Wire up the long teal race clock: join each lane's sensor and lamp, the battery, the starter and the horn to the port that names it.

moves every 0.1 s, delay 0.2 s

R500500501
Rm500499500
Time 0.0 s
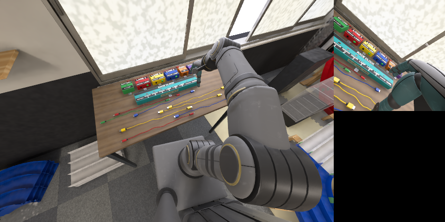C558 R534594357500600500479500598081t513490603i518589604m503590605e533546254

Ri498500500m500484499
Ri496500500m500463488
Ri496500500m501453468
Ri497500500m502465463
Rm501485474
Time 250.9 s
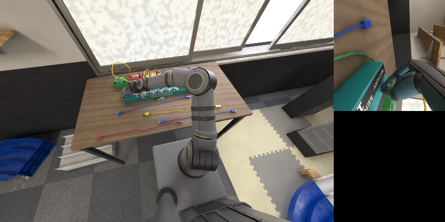C558 R434643376479580557403489479000t513536603i514545605m506537555e529569323

Rt500504498i501491497
Rt501510496i502485494m500500498
Rt501515493i503482492m500500497
hold
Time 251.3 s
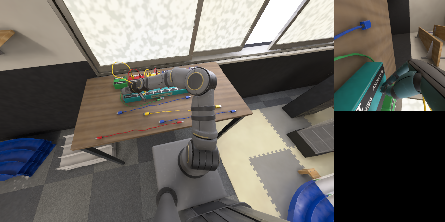C558 R434643376479580557403489479000t513536604i514544605m506537562e529569322

Rt502514494i503485493m500500498
R502497498t502509495i502490495
R502493496t501497499i500502499m500500501
R503489494t500486501i498513501m500500504
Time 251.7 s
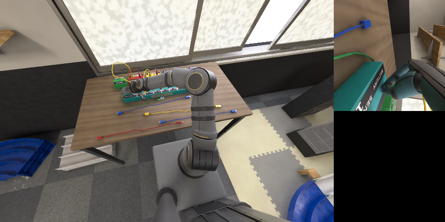C558 R434643376479580557403489479000t512536603i514543605m506537559e529569322

R503488494t500484501i499515501
R503491495t500488501i498512501
Ri499505500
R501498499
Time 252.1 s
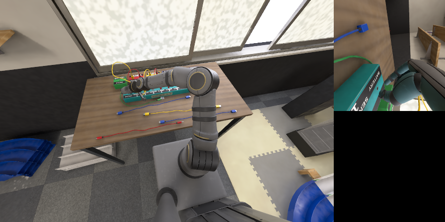C558 R435639374479580557403489479010t512524604i514555606m506537562e530567320

hold
Rt500501500i500499500
hold
hold
R501500501
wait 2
R500501502498500499500
R499501504495500498500
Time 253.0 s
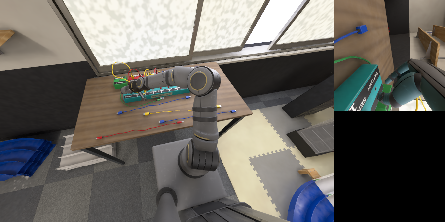C558 R435639374479580557403489479013t513522604i513557606m506537562e530566320

R498501506493499498500
R497500507492499498500
R498501505494499498500
R499500503
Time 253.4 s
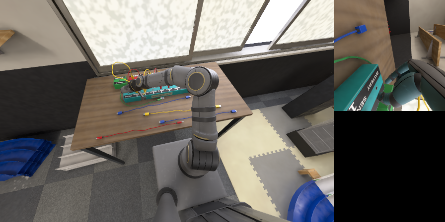C558 R435639375480582553403489480013t513522604i513557606m506537562e528566320

hold
hold
R501493498t500499501i499501500
R502486494499500500500i499502500
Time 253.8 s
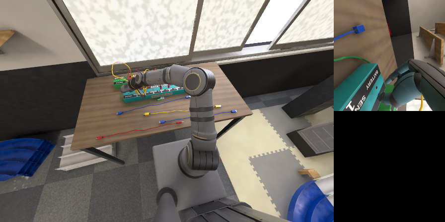C558 R434640376481585548403490479013t513522604i513557606m506537562e526567320

R503476488498500499500t500499500
R505468482495500498500i500501500
R505461476491499497500
R506456472486499495500
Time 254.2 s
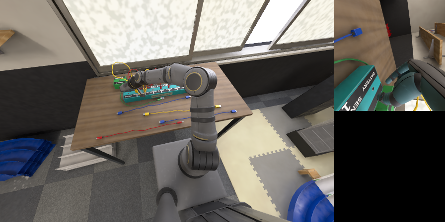C558 R435636374481586548403490479015t512521605i512559606m506537562e527565318

R507452469480499492500
R507449469476498490500
R507449468472498489500
R507451470471499489500
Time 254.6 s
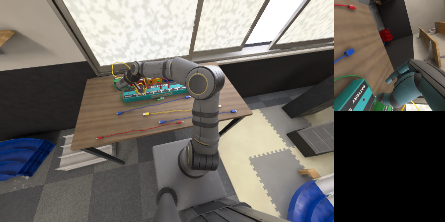C558 R437622365486592535402492480015t512520604i512559606m506537562e527557309

R507459474473499490500
R506469479478500491500
R504482487485500494500
R502491493
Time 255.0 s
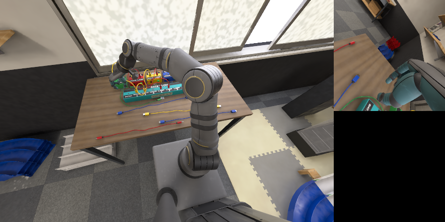C558 R439606353497600504402498480015t512520604i512559606m506537562e523555307

hold
hold
hold
B500501500
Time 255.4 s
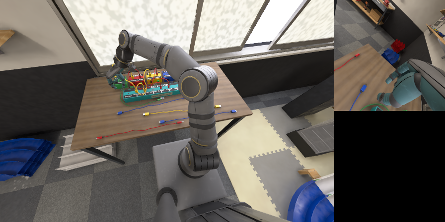C558 R440601349502600492402500480015t512520604i512559606m506537562e521557308

B497508500
B492522500
B487537499
B483548499
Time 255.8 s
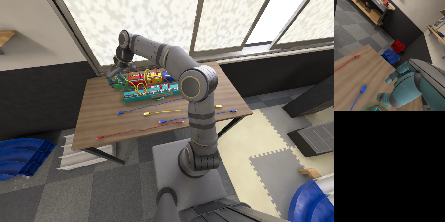C558 R440601349502600491402500480015t512520604i512559606m506537562e521557308

B481553499
B482551499
B485543499
B490529500
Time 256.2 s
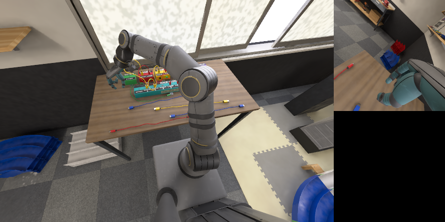C558 R440601349502600491402500480015t512520604i512559606m506537562e524557310

B495514500
hold
hold
hold
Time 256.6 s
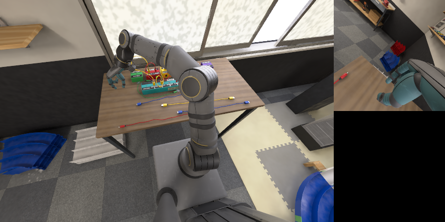C558 R441601350502600491402501480015t512520604i512559606m506537562e522556309

R499500500
hold
hold
R510505502497506500500
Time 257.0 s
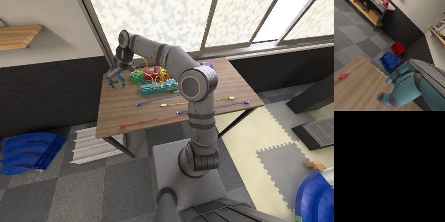C558 R440601349502600491402500480015t512520604i512559606m506537562e521557308

R519510504493512499500
R532518507488520499500
R539522508485526500500
R545526509484529501500
R547527509483530502500
